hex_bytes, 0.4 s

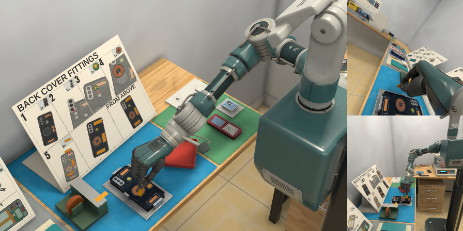R -100 1194 935, -32 90 -30, -73 -44 -52, 0, tips 15 39 124, 17 51 125, 6 44 68, -10 41 61, -22 40 55. Base. Camera 1294, -1 70 71, 100 1 0

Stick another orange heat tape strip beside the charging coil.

88069F97AAB77FA74CFFF800800800800800800800800800800800800800800800800800800
